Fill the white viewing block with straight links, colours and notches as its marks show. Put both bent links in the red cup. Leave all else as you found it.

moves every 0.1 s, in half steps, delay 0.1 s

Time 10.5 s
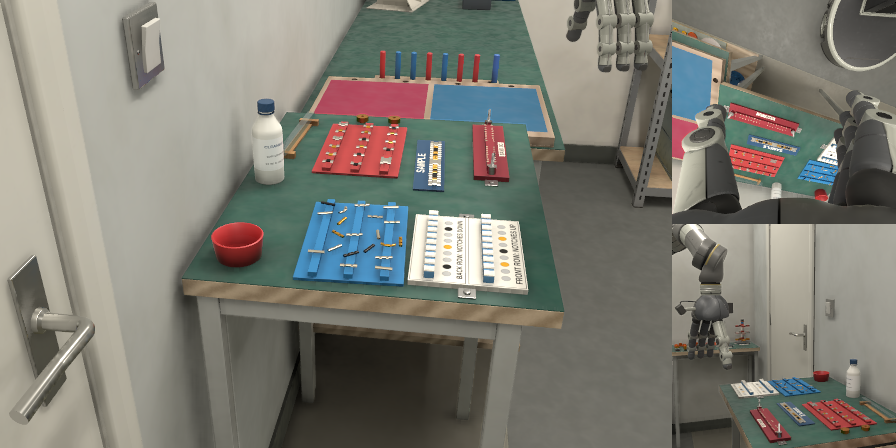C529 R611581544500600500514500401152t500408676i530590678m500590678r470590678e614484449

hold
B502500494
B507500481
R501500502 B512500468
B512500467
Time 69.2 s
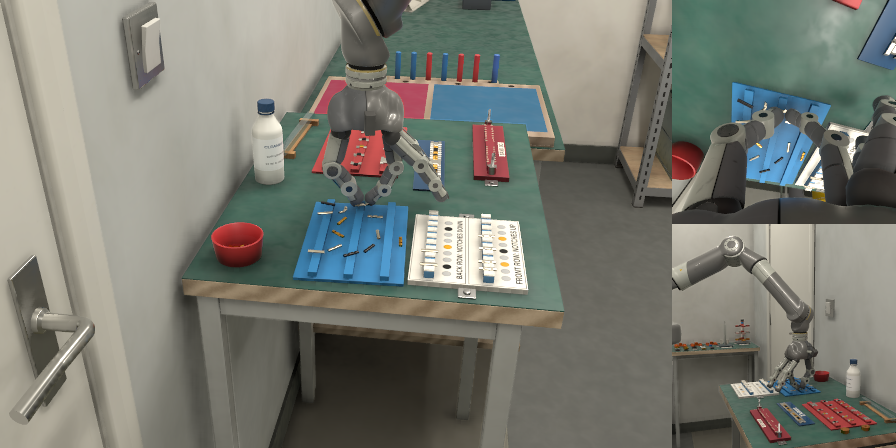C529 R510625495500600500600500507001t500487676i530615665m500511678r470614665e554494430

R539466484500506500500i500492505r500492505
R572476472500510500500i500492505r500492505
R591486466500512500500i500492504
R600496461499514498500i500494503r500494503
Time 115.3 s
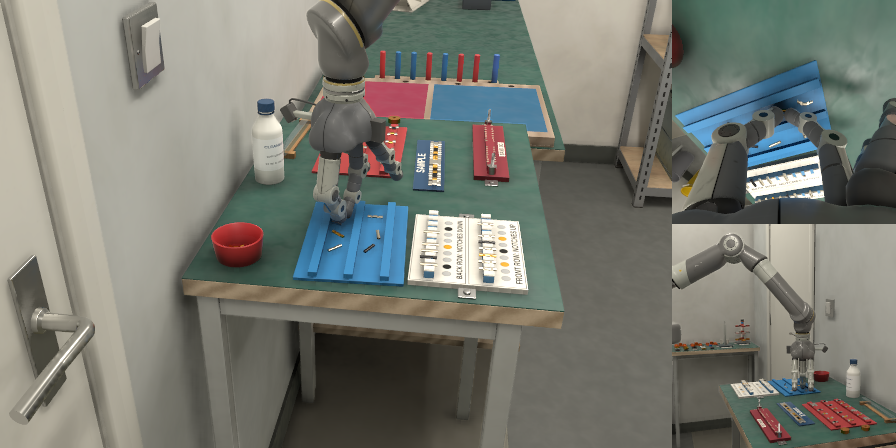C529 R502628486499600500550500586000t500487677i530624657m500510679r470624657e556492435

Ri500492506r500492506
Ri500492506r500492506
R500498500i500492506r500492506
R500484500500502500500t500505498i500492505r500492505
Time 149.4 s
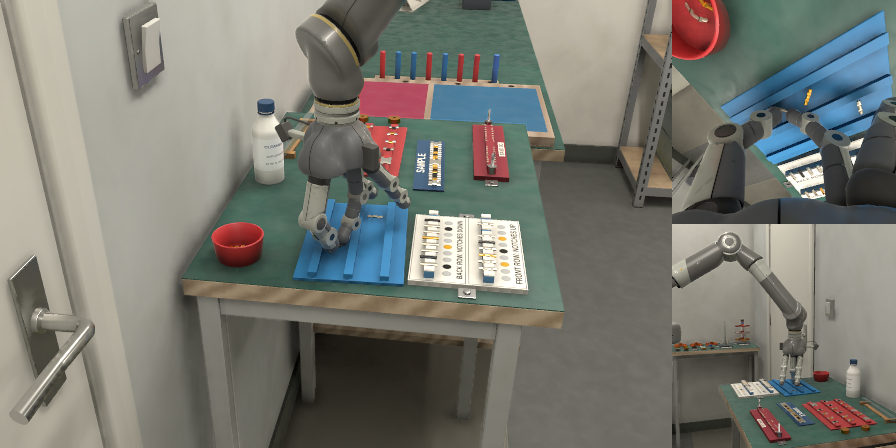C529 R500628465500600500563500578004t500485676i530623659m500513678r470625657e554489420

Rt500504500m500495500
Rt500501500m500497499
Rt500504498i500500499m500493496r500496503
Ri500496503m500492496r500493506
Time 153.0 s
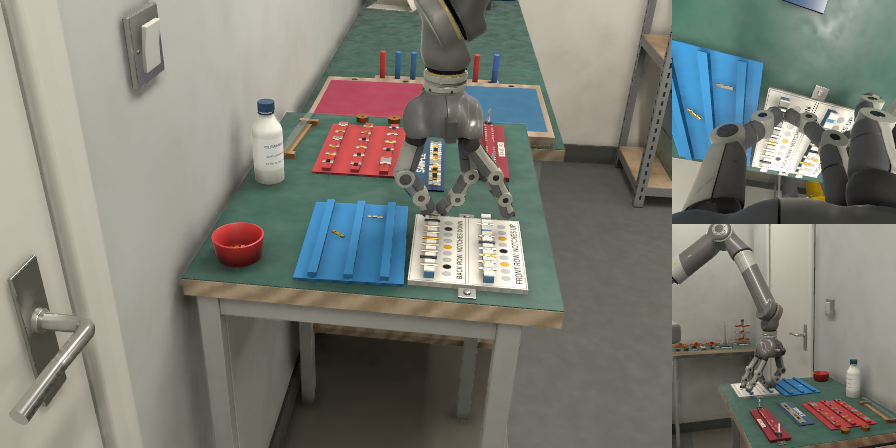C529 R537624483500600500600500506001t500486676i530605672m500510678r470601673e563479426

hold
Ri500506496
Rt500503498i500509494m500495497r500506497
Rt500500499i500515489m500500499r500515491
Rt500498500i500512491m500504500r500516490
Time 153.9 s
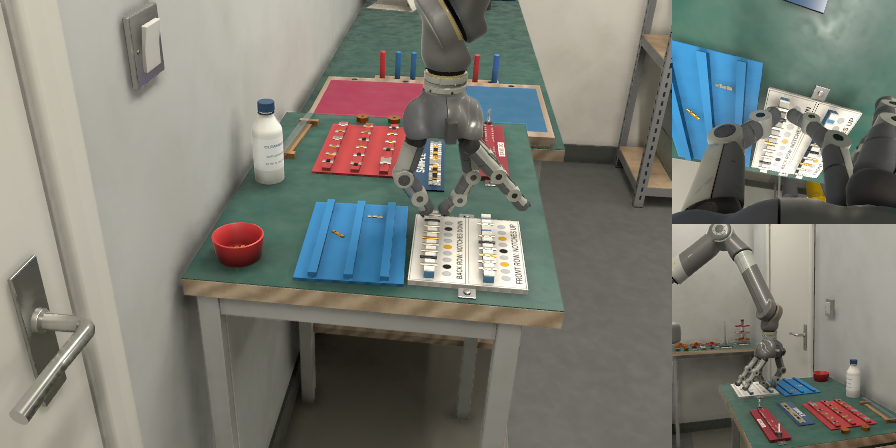C529 R537624483500600500600500506007t500483676i530621660m500514678r470624658e563479426

hold
R495484499500504500500t500502499i500501500m500496499r500501499
R489472497498508501500t500506498i500498502m500491497r500499501
R476474495496518500500t500502499i500499501m500496498r500501499
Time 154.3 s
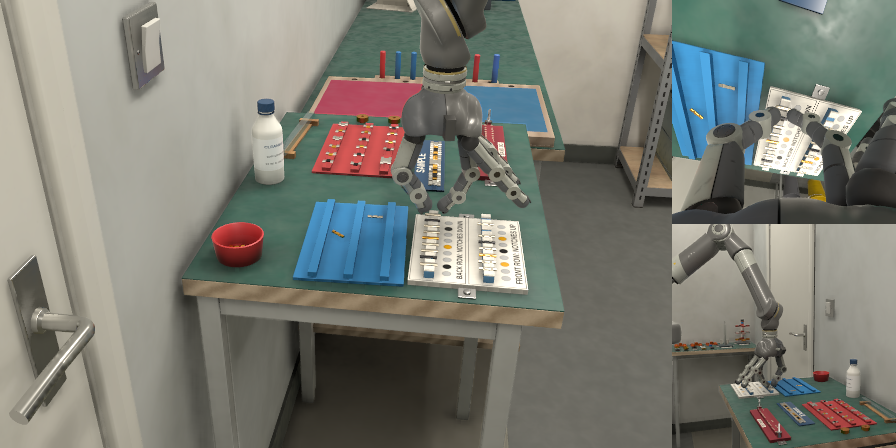C529 R536621483499600500600501503003t500485675i530624657m500511677r470623659e564477424

R466486494495530499500t500500501i500501500m500502501r500502498
R460496491493536500500
R460498491494538501500t500499501r500503497
R461498493492536502500
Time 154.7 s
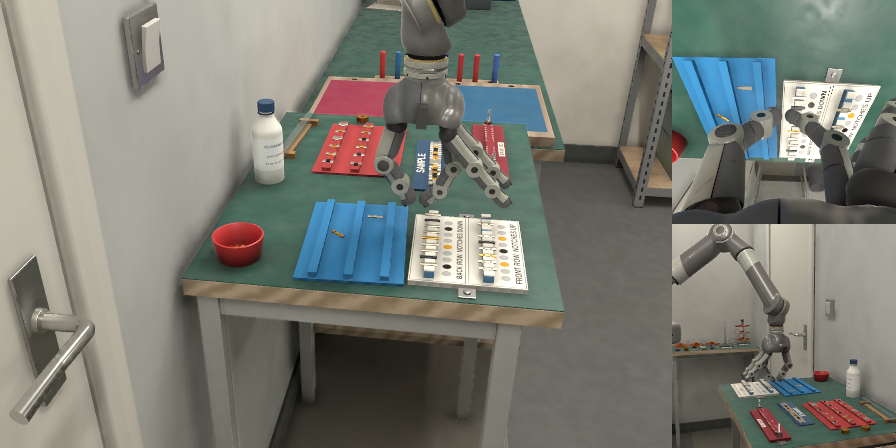C529 R528619481499600495597500478004t500485676i530624657m500512678r470622659e560481421

R459500494492536502500
R461502493493536504500
R460500491493536504500r500504496
R460498491495536503500e492512498
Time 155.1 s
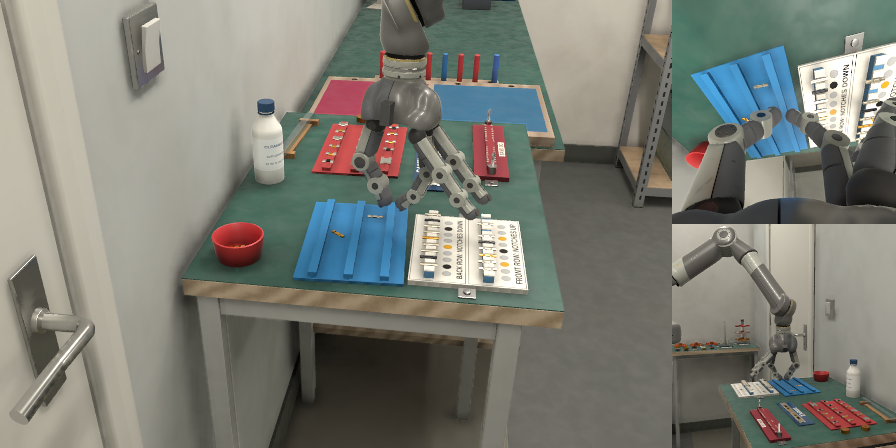C529 R519619479495599490587500451004t500485676i530624658m500512678r470622659e557485420

R460500491496538505500e493510495
R461500493494538506500
R461500493494536506500
R460502491494536506500
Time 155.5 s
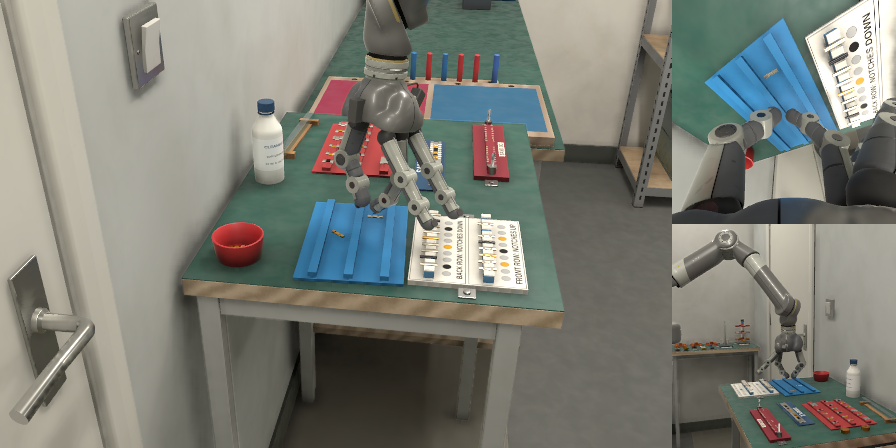C529 R510619477489599489570500428004t500485676i530624658m500512678r470622659e555488418

R460504491497536506500
R467508491499530505500
R473512493498522504500
R484508496498512504500
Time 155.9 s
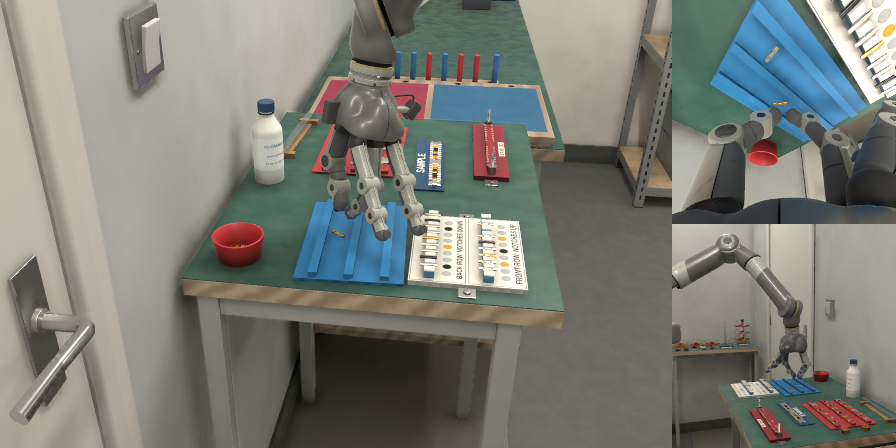C529 R502621475483598490551500414004t500485676i530624658m500512678r470622659e552491416

hold
hold
R501500502
hold
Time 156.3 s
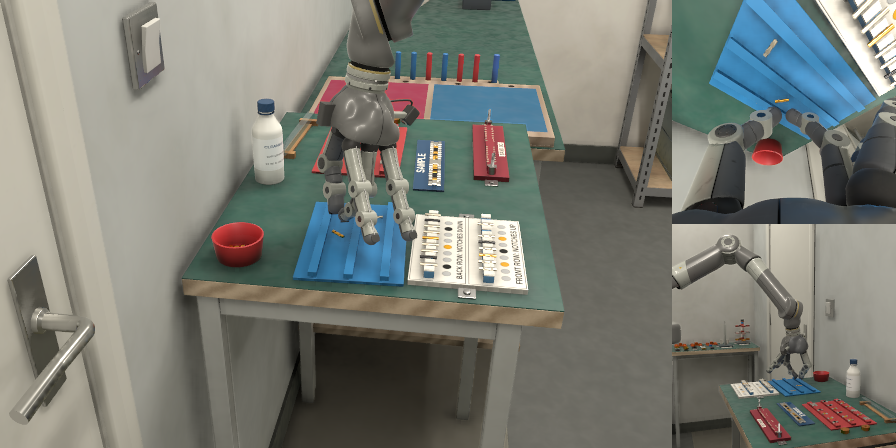C529 R502621475482598489550500413004t500485676i530624658m500512678r470622659e552491416

R500508500
R500520500
R500526500
R500524500
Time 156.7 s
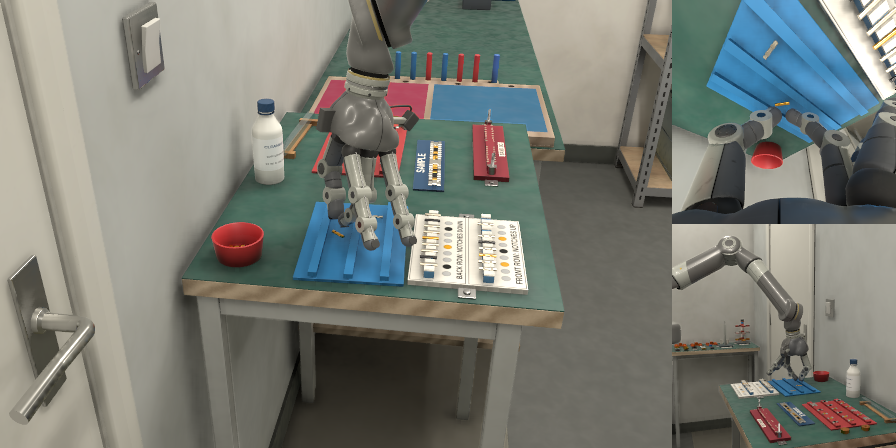C529 R502625475482598489550500414004t500485676i530624658m500512678r470622659e551494417

R500516500
R501512502
R501508502
hold
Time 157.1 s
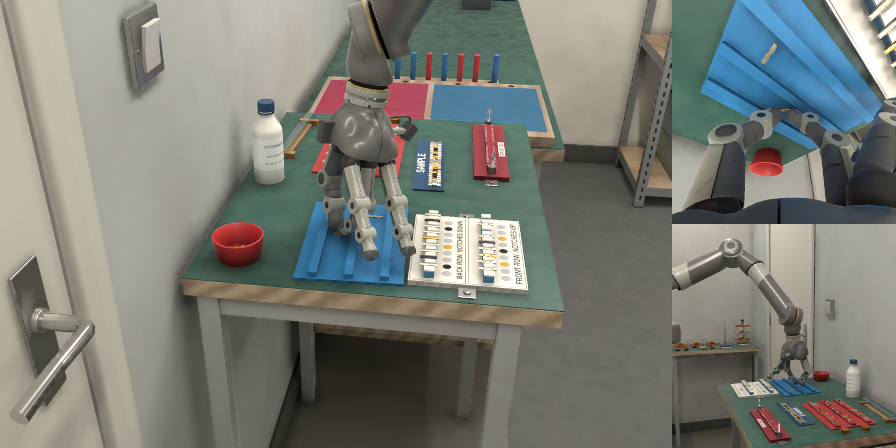C529 R502628476482598489550500414004t500485676i530624658m500512678r470622659e550496417

hold
Rt500504500m500496500r500502498
Rt500505500m500495500
Rt500505500m500495500
Rt500502499i500501499m500497498
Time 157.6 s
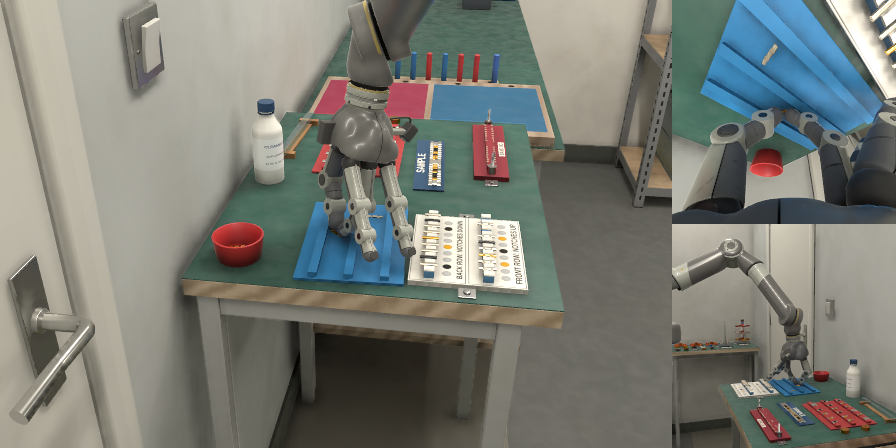C529 R502628476482598489550500414001t500487677i530624658m500511679r470621660e550495417

Rt500504497i500498502m500492496r500501499
Ri500494505r500496503
Ri500492507r500494505
R500496500t500505498i500492506r500495504
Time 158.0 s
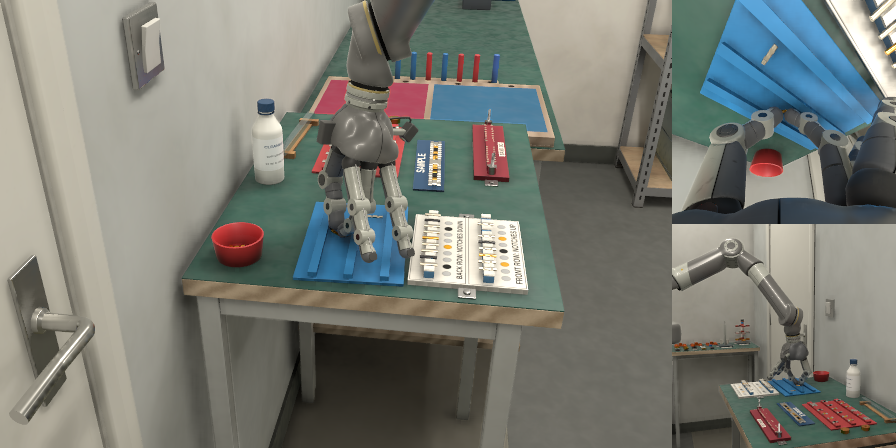C529 R502628476482598489550500414001t500486676i530618662m500511678r470615665e550496417

R500484500i500493505r500497502
R504468500502496499500i500494504
R530460499502486496500i500493504r500498501
R558462496502476496500i500493504r500496502
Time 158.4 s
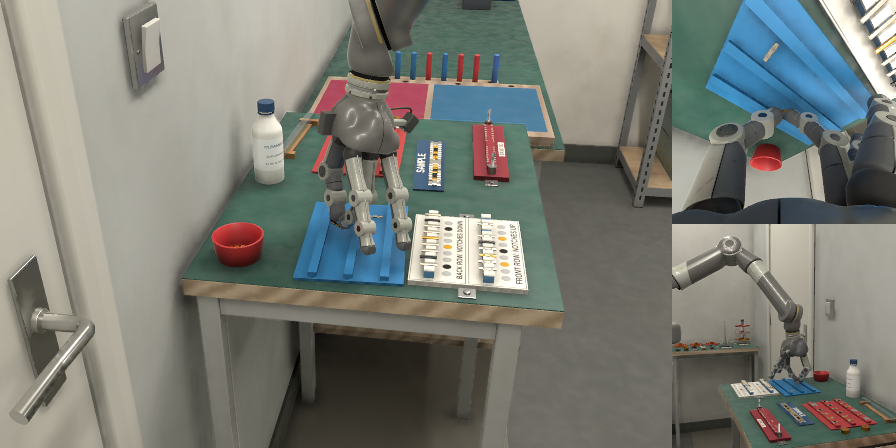C529 R504622475483598490554500416001t500486676i530610668m500511678r470612668e553491416

R581478497502470496500i500493504r500495503
R597492497502466496500i500493504r500494504
R602500496502464496500r500494503
R605500497503464494500
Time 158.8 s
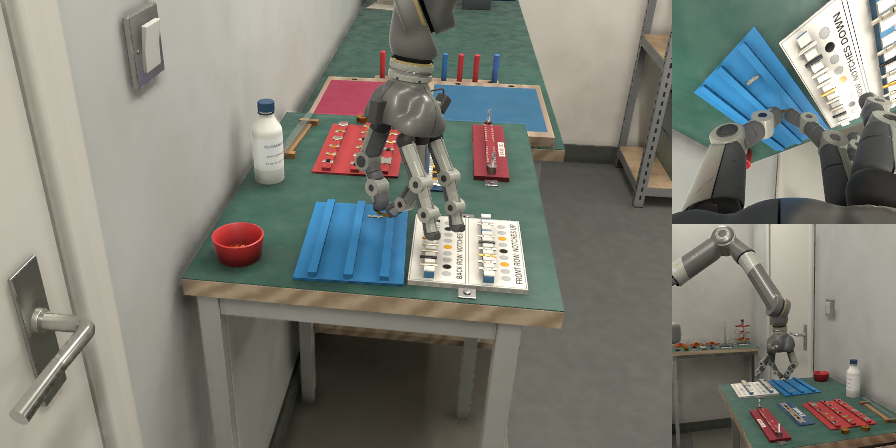C529 R524619475488599489573501432001t500486676i530602673m500511678r470605672e560481419

R604500495503466494500
R601500494504466495500r500497501
R595502496504468495500
R584504497504472495500
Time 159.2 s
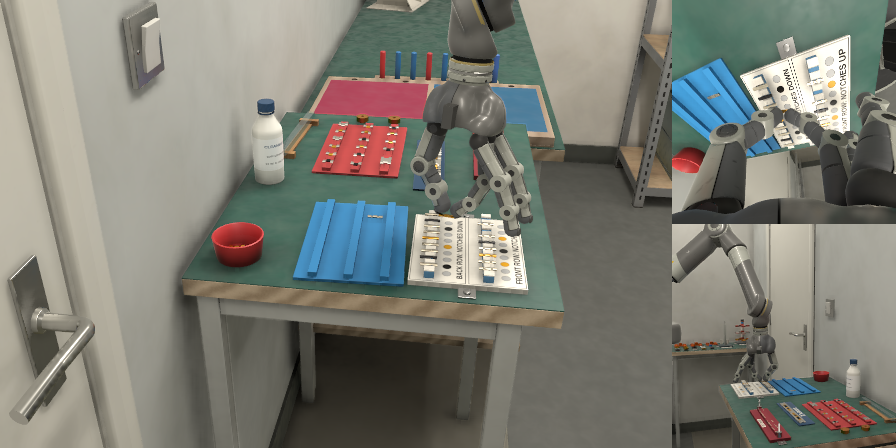C529 R547619474494599490588501453001t500486676i530601674m500511678r470600673e568473422

R561510497502480496500
R538514498502488499500
R518510499
hold
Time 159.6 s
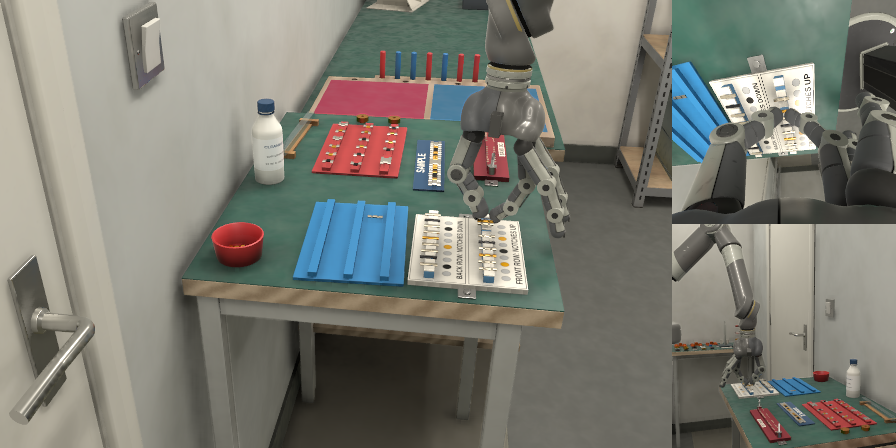C529 R556622473495599491593501463001t500486676i530601674m500511678r470600673e570471425

hold
hold
R498508497
R497514490e496506505
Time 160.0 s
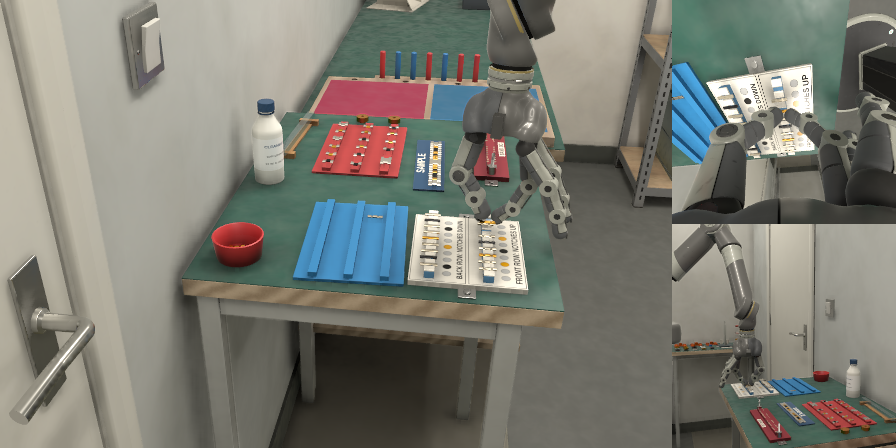C529 R556622473496599491593501463001t500486676i530601674m500511678r470600673e570472425

R496514493e497506506
R498508497e498504504
Re498502501
hold
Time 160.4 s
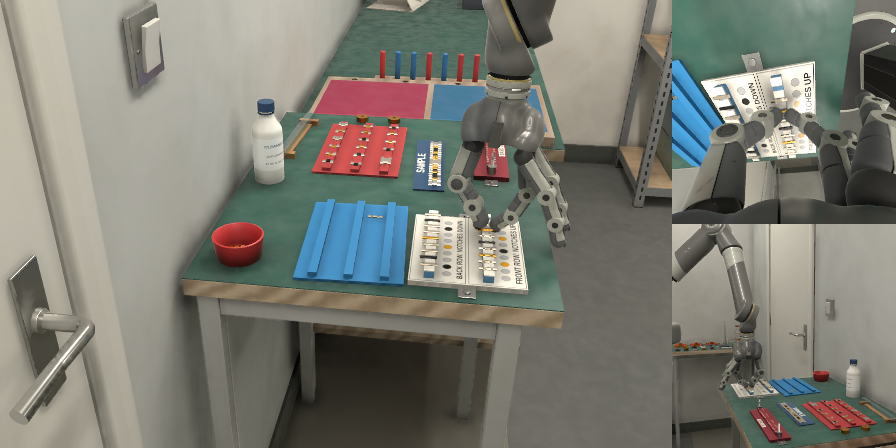C529 R556624472496599491593501463001t500486676i530601674m500511678r470600673e569472426

hold
Rt500504498i500502499m500493497r500503499
Rt500501499i500511493m500497498r500511494
Rt500498500i500518488m500502499r500516490
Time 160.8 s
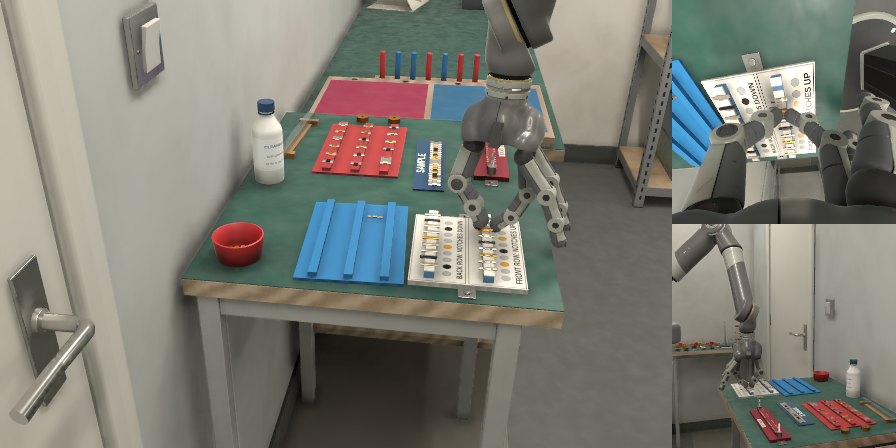C529 R556624472496599491593501463001t500486676i530603672m500510678r470604672e569472426

Rt500497500i500519487m500504500r500516489
Ri500515489r500514490
Rr500509493
Rr500506495
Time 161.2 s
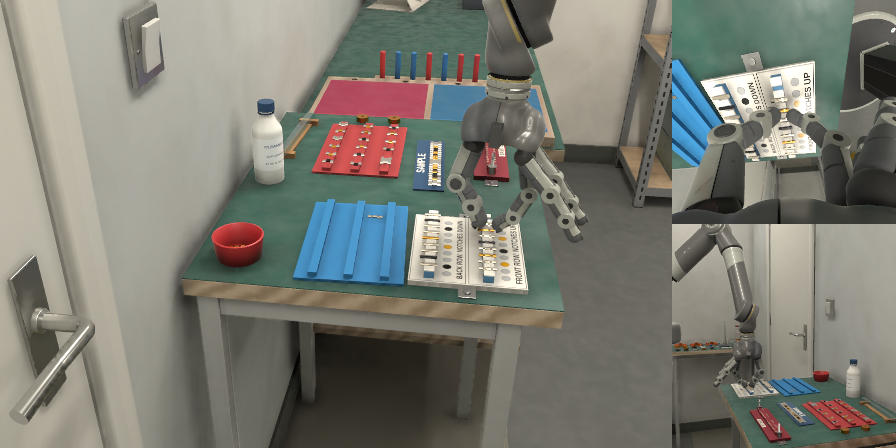C529 R556624472496599491593501463007t500483676i530624658m500514678r470622659e569472426

hold
hold
R500488500
R500476500
R500464500
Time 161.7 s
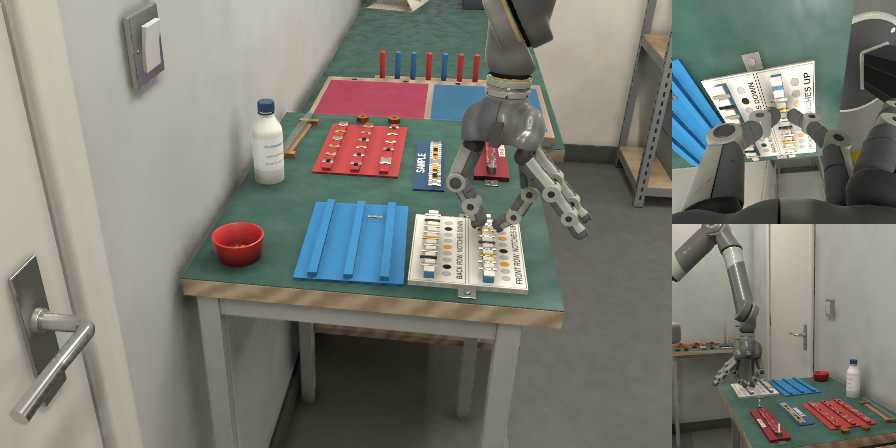C529 R556622472496599491593501463008t500483676i530625657m500514678r470625657e571471424

R500458500
R500462500
R502472499499500498500
R500486500
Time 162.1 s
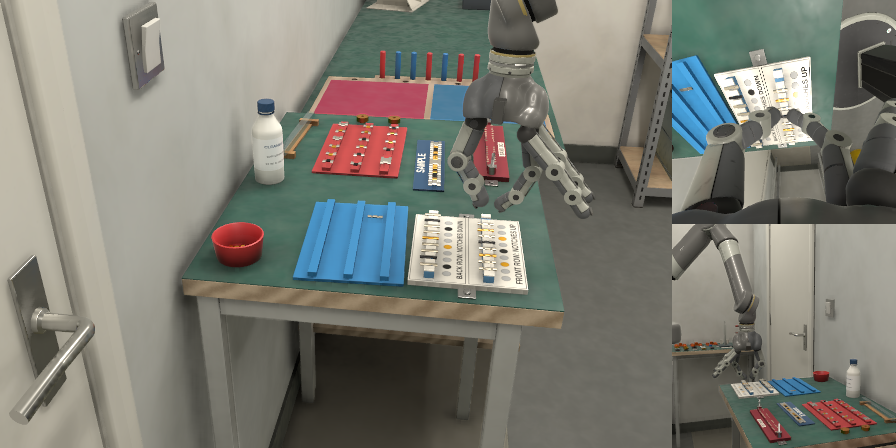C529 R556614472496599491593501463008t500483676i530625657m500514678r470625657e575466421

hold
hold
hold
Rm500501500
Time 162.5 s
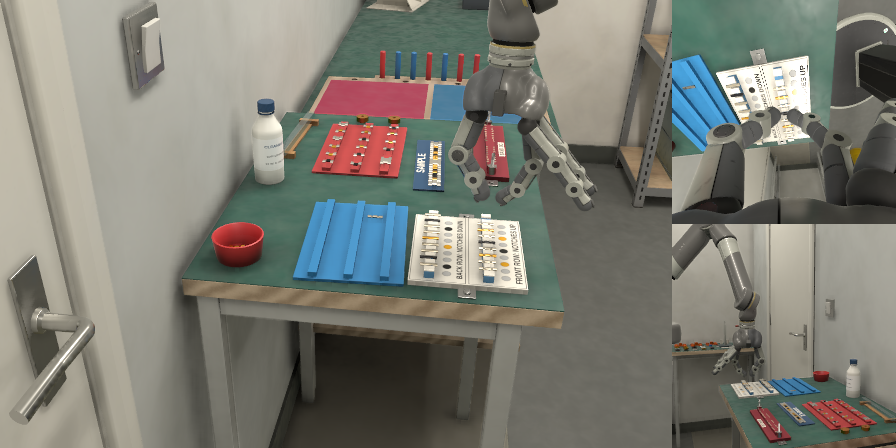C529 R556613472496599490593500463008t500483676i530625657m500514678r470625657e575466420

Rt500489504m500511503
Rt500468508m500535507
Rt500439504m500557504
Rt500438498m500560497
Rt500451492m500544493
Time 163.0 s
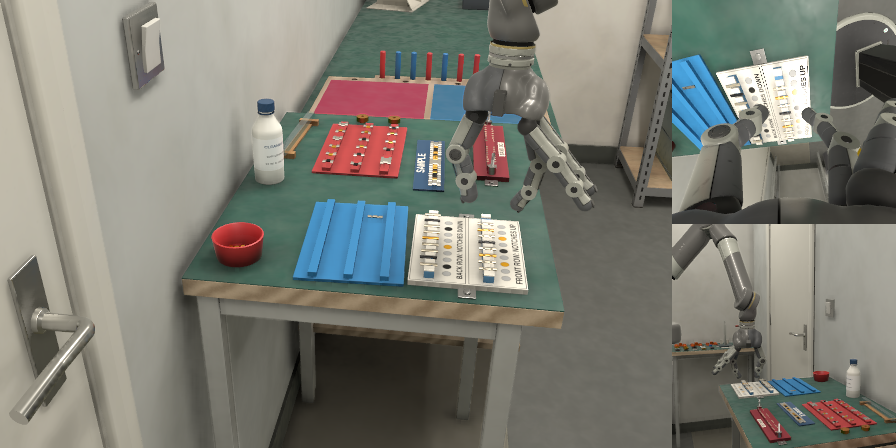C529 R556613472496599490593500463090t500444684i530625657m500557685r470625657e575466420

Rt500474493
Rt500488495
Rt500495498
R498500501t500501499m500497500
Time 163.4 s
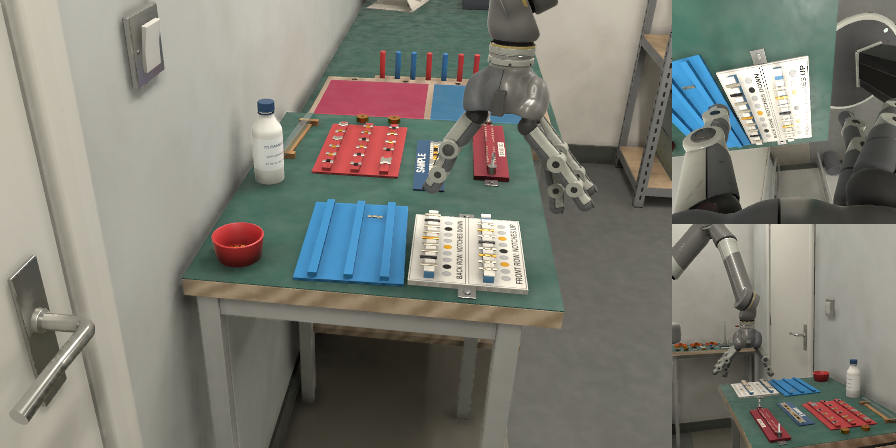C529 R556613472496599490593500463152t500410677i530625657m500589678r470625657e575466420

R490500503t500510499m500489499
R481500507500498500500t500511499m500489499
R476500510500490500500t500510499m500490499
R475500512502484499500t500508500m500489500
